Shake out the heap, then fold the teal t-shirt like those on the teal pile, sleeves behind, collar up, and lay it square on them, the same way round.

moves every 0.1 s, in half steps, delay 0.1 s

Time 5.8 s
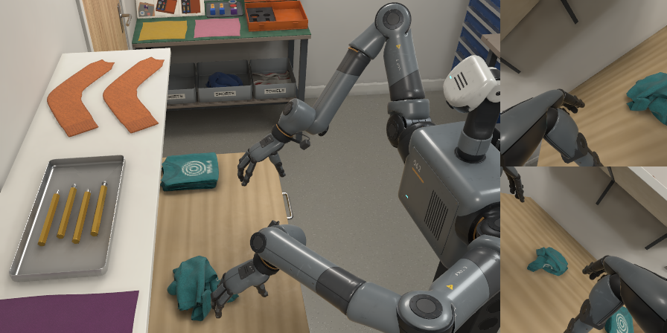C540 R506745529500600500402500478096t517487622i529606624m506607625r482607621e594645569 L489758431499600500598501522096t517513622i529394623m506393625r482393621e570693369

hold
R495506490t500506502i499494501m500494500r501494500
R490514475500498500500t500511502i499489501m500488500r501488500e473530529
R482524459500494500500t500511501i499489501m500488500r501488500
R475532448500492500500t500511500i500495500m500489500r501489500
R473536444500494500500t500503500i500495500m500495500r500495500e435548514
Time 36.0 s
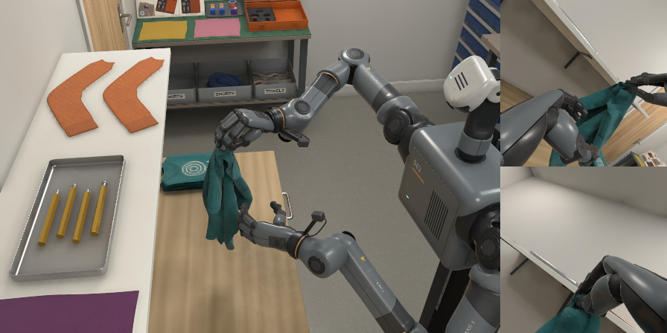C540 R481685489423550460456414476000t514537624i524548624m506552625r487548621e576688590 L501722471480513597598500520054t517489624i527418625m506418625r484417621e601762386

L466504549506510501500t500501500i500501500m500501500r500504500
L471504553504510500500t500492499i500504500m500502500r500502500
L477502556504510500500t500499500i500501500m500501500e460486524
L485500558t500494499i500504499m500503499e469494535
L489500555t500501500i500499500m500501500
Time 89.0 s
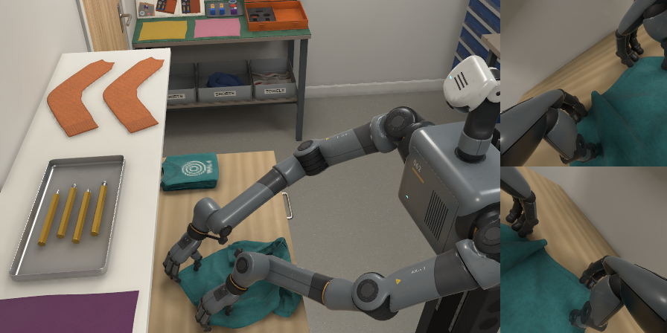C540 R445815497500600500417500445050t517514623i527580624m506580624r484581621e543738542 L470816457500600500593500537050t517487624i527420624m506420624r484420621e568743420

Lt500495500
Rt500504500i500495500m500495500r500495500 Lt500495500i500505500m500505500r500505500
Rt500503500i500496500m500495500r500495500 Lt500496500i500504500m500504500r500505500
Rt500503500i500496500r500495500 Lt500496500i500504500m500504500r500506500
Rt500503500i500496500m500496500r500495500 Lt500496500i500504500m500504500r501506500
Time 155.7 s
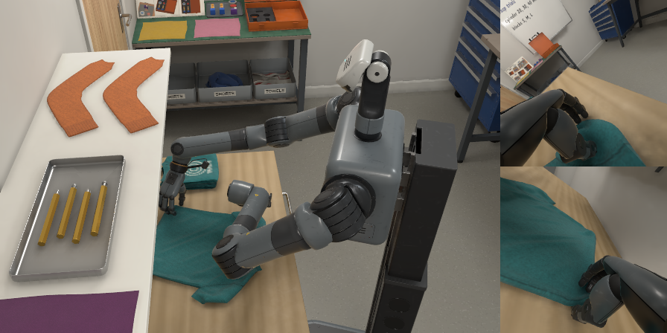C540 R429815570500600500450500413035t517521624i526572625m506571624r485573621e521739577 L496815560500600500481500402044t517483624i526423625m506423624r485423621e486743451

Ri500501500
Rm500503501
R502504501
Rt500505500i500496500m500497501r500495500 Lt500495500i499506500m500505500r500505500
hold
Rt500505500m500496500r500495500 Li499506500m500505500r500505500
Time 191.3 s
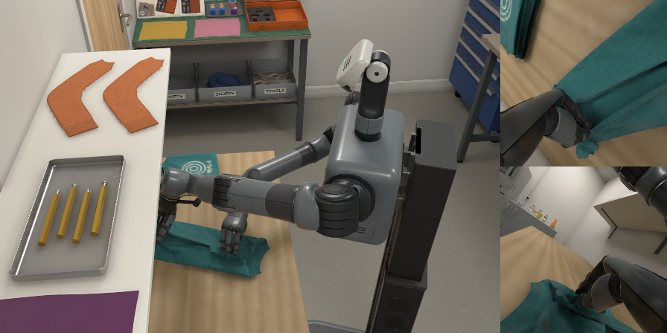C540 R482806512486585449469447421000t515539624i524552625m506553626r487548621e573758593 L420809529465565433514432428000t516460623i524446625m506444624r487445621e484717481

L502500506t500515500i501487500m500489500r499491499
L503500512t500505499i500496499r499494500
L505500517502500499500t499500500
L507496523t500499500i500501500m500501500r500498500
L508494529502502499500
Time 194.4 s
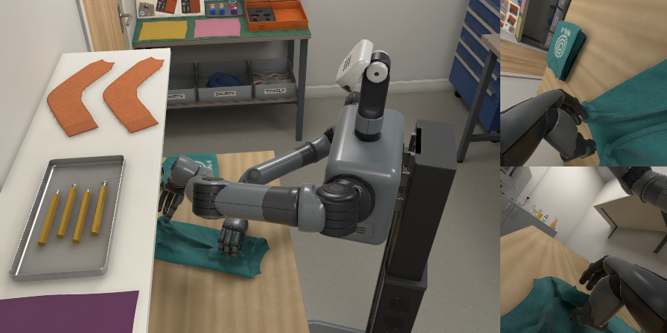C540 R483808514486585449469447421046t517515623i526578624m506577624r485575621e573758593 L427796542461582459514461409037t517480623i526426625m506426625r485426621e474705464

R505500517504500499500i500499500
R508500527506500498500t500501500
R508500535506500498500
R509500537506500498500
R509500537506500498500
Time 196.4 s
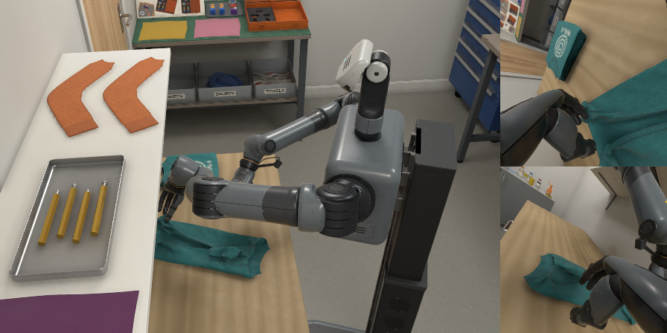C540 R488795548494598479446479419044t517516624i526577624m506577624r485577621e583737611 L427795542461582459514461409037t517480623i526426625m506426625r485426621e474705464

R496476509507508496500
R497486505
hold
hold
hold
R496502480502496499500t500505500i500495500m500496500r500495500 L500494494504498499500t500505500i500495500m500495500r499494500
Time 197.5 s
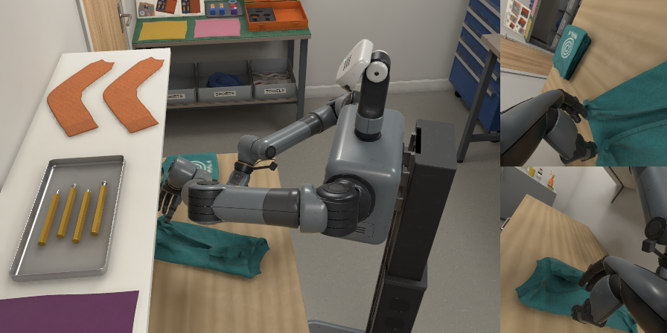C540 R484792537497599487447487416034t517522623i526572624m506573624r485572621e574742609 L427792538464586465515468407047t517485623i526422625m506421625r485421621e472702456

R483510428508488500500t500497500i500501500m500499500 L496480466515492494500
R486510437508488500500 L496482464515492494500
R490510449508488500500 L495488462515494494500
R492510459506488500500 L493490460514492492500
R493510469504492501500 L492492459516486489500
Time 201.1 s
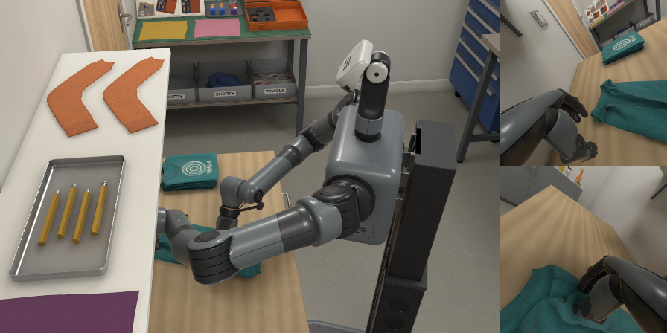C540 R478810509500600500465500406021t517527624i525564625m506565625r486564621e551755591 L419785501500600500556500417047t517485623i526422625m506421625r485421621e477699413

Ri499495500m500495500r500495500
Rt500504500i499494500m500495500r500495500
Rt500505500i499494500m500495500r500495500
Rt499505500i499494500m500495500r500495500
Ri499494500m500495500r500495500
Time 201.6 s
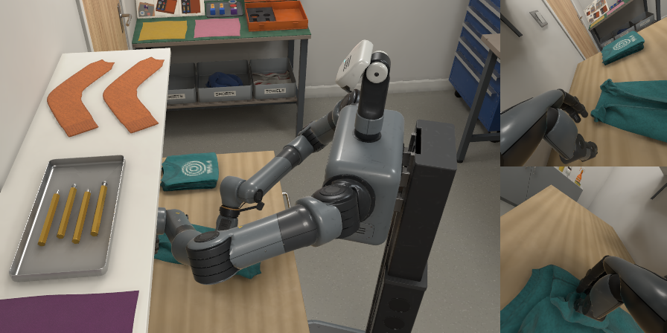C540 R478810509500600500465500406006t517533624i524555625m506557625r487556621e551755591 L419785501500600500556500417047t517485623i526422625m506421625r485421621e477699413

Rt500505500i499493499m500495500r500495500
Rt500506500m500495500r500495500
Rm500495500r500495500
Rt501504499i500497499r500496500
Rt502518494i499489496m500494497r500497500
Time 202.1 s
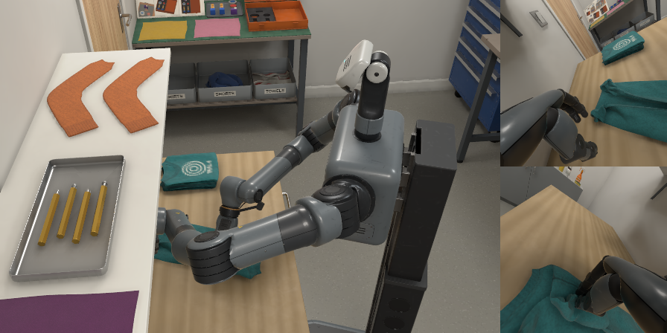C540 R478810509500600500465500406001t516535625i524552625m506552626r487550621e551755591 L419785501500600500556500417047t517485623i526422625m506421625r485421621e477699413

Rt504532486i498480491m500490494
Rt506542478i498475487m500487492
hold
hold
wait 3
R501490504494500502500
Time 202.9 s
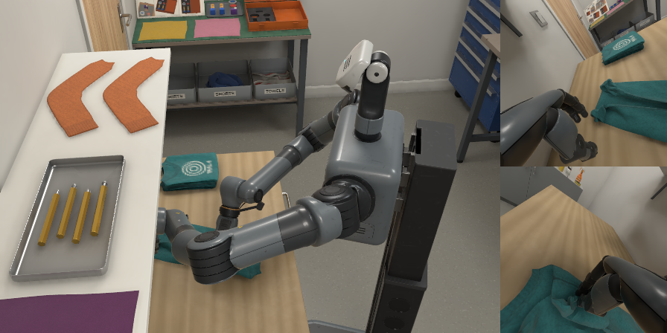C540 R478810509500600500465500406000t514539623i524550625m506551625r487548621e551755591 L419785501500600500556500417047t517485623i526422625m506421625r485421621e477699413

R503476510490500503500
R504468515485500504500
R507468523479500506500
R511476530475500507500
R510484535471500508500
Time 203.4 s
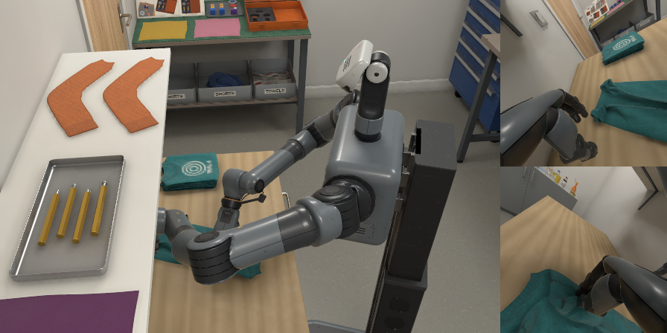C540 R479804512497599488465488407000t514539623i524550625m506551625r487548621e557753596 L419785501500600500556500417047t517485623i526422625m506421625r485421621e477699413

R511492538469500509500
R512498542469500509500
R512510542471502506500
R511520538471500506500
R509524531477500507500
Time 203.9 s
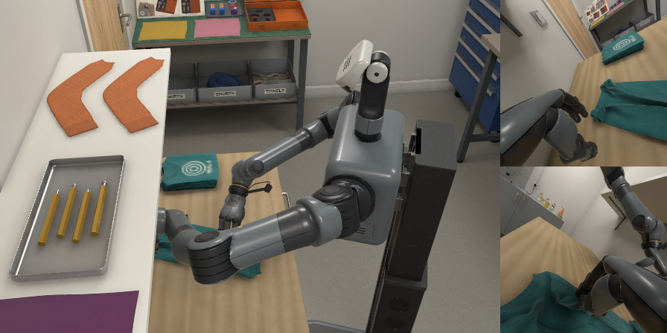C540 R482802522489590459467457416000t514539623i524549625m506551625r487548621e571750602 L419785502500600500556500417047t517485623i526422625m506421625r485421621e477699413

R506520519483500505500
R503512510
hold
hold
hold
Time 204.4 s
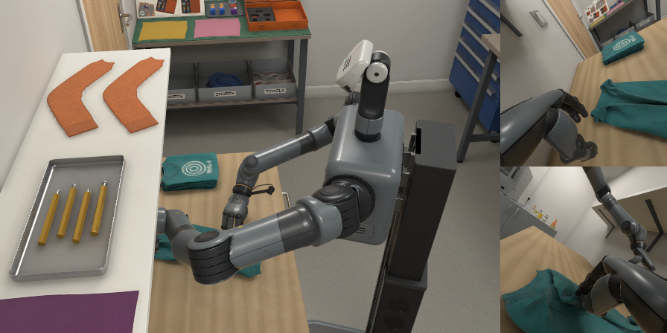C540 R483806526486585449469448421000t514539623i524549625m506551625r487548621e574752600 L419785501500600500556500417047t517485623i526422625m506421625r485421621e477699413

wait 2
R502500499498500501500
hold
R499500498504500499500t507533484i498481491m500492495r500503500
R499500496510500497500t504511495i500503500m500506499r499511501
R499502496513500496500t503485500i502522501m500518500r498527501
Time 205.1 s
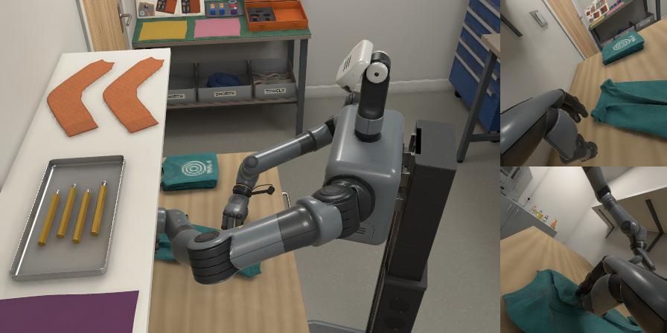C540 R483806526486585450469448420000t514539623i524549625m506551625r487548621e574752600 L419785502500600500556500417047t517485623i526422625m506421625r485421621e477699413

R499502496515500496500t503474500i503529500m500523500r497529500
R499500496515500496500t503469501i503528498m500520500
R501502496515500496500t501482501i502515499m500515500
R498502494515500496500t500494500m500508500
R499502496515500496500t500501500i500500501m500504500e481486507
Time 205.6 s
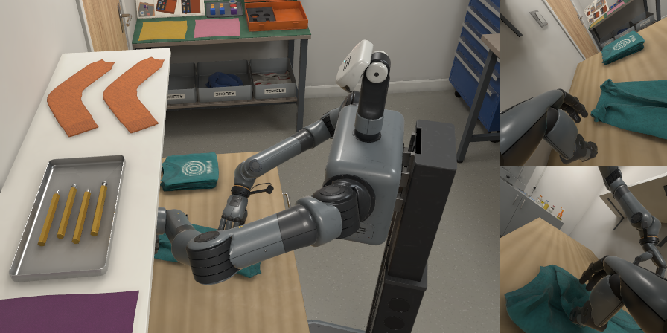C540 R483806525490592462467461414049t517513624i527580624m506576624r485579621e570749603 L419785502500600500556500417047t517485623i526422625m506421625r485421621e477699413

R499500496513500496500i500499500m500501500
R499502496513500496500
R498502494515500496500
R500502494515500496500
R498500494514500498500
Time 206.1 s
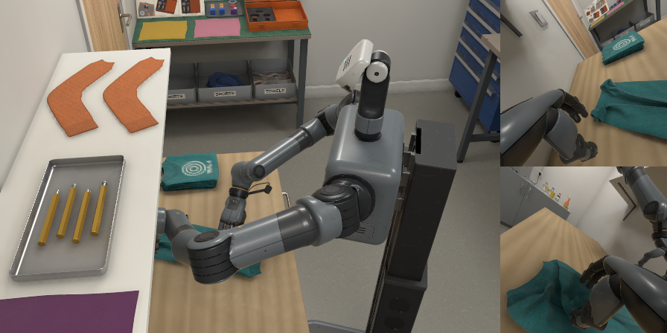C540 R483808524494597476465475410050t517514623i527580625m506580625r484580621e566747604 L419785502500600500556500417047t517485623i526422625m506421625r485421621e477699413

R498502494515500496500
R499502498515500496500
R501504504515500496500
R503504512519500494500
R504504522525500493500
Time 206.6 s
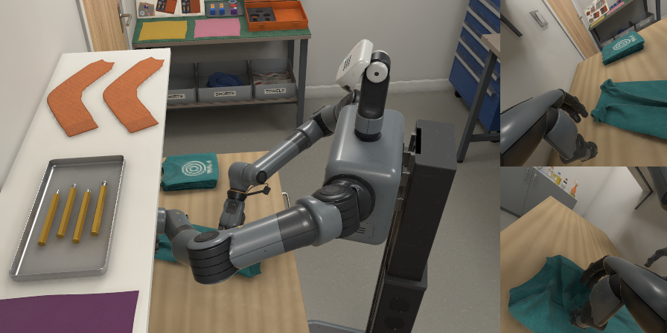C540 R483809525498600492464492407050t517514623i527580625m506580625r484580621e561747603 L419785501500600500556500417047t517485623i526422625m506421625r485421621e477699413

R507504531525500493500
R511502538517500495500
R513502544510498497500
R515502552506500498500
R510498551504504499500
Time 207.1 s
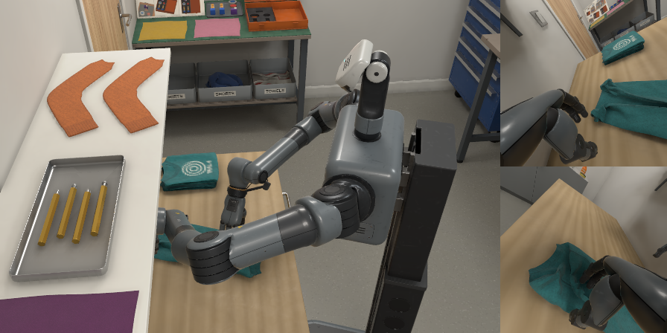C540 R485809534503600508465508407050t517514623i527580625m506580625r484580621e561744605 L419785501500600500556500417047t517485623i526422625m506421625r485421621e477699413

R502494543500508500500
R493482535499512502500
R487466529497518503500
R484456525494520502500
R482450524494520502500
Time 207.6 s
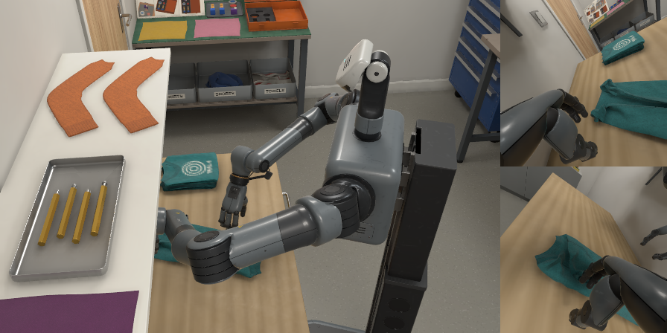C540 R485805545502600508456508411050t517514623i527580625m506580625r484580621e567738610 L419785502500600500556500417047t517485623i526422625m506421625r485421621e477699413

R479452527497520503500
R478458525497520503500
R476468526497520503500
R474474526498520501500
R471476529498520501500
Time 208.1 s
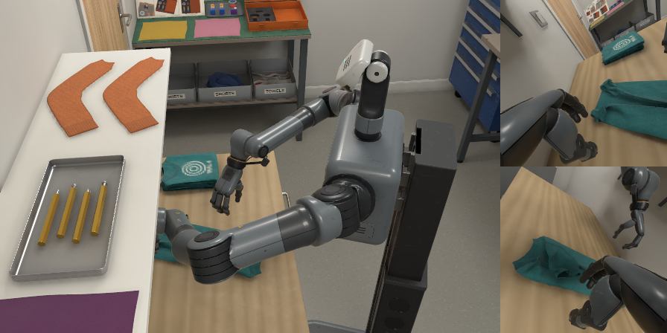C540 R479794552501600503439503421050t517514623i527580625m506580625r484580621e570734613 L419785501500600500556500417047t517485623i526422625m506421625r485421621e477699413

R467478528498520501500
R465480529500520500500
R460482528501520502500
R458484529499518502500
R456484527498518501500
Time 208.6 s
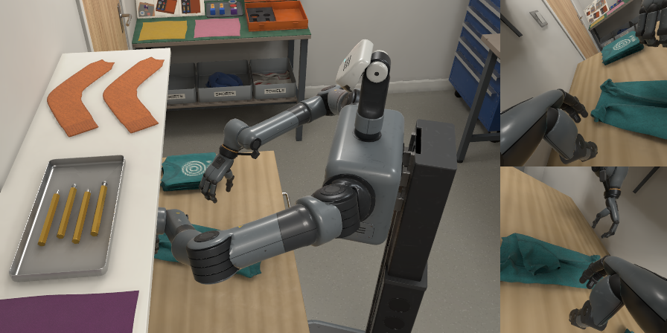C540 R470788560501600502425502434050t517514623i527580625m506580625r484580621e567733613 L419785502500600500556500417047t517485623i526422625m506421625r485421621e477699413

R454488528498520501500
R452492528501520502500
R455494525501518502500
R464496519501514502500e478498496
R477498513501508502500e485496498
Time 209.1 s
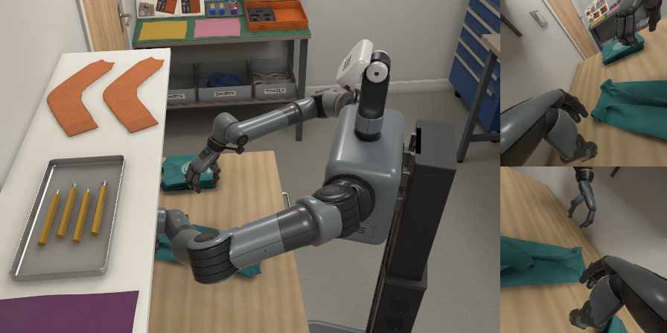C540 R457785567501600500415501448050t517514623i527580625m506580625r484580621e561735611 L419785502500600500556500417047t517485623i526422625m506421625r485421621e477699413

hold
hold
hold
hold
R484502494498506501500t500501500 L496502509500494500500
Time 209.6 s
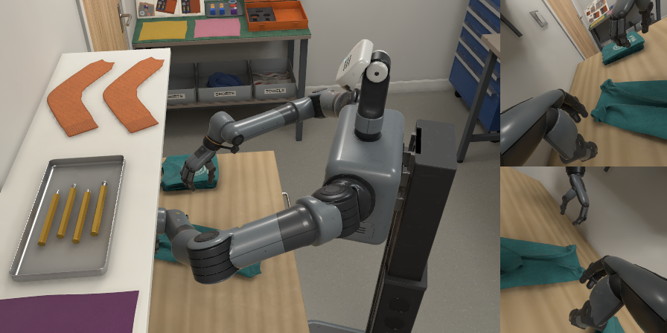C540 R454785569500600500413500451050t517514623i527580625m506580625r484580621e559734611 L419785501500600500556500417047t517485623i526422625m506421625r485421621e477699413

R465506487496514499500t500505500i500497500m500499500 L493506519502488499500
R446514480496520499500t499500500i500500501m500499500 L487514529504482499500
R434518473496526501500t499500500i500499500 L484518538506478498500
R431522470496528501500 L482522540505476496500
R433526469496528501500t500499500 L482526538506476498500
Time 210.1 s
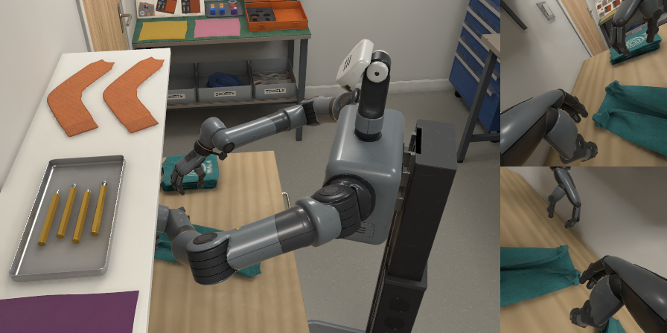C540 R443787564500600497407499464048t517515624i526579625m506579625r484580621e551739605 L417787508501600503566501425047t517485623i526422625m506421625r485421621e476705418

R435528471495530504500 L484528538506476498500
R439532470495530504500 L486532537506474498500
R441536469494530502500 L483536536506474498500
R446540470494530502500 L482540532505474496500
R458536477494526502500 L485536527505478496500e503534539
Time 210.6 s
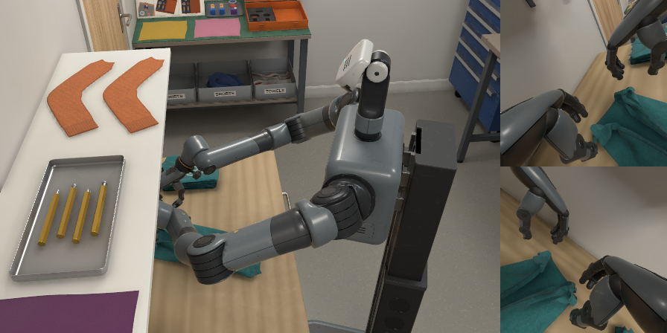C540 R426796556499600491400498492048t517514624i526579625m506579625r484580621e537746590 L412796518503600508582502443047t517485623i526422625m506421625r485421621e475717428

R472526483496520501500 L491528519504484499500e504524528
R487514491 L495512510
hold
L502500499
hold
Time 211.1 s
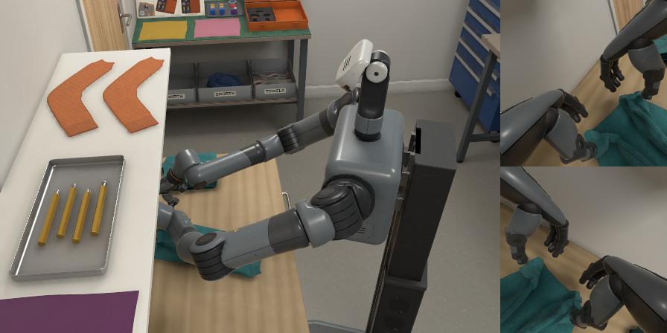C540 R419802552497599489400498506048t517514624i526579625m506579625r484580621e532749581 L409802523504599511589502454047t517485623i526422625m506421625r485421621e476723434

hold
hold
R500508500 L500508500
R500518500498502501500 L502518499
R500530500 L502530499
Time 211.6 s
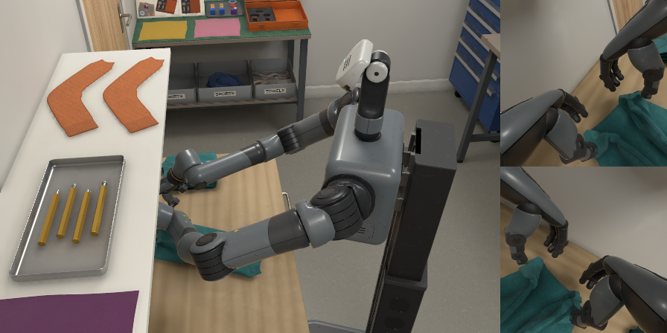C540 R419802552497599489400498506048t517514624i526579625m506579625r484580621e532749581 L409802523503599511588502453047t517485623i526422625m506421625r485421621e476723435

R500538500500500500500 L500538500
R502542499 L500540500
R502540499 L500540500
R500532500 L500530500
R500522500 L500522500
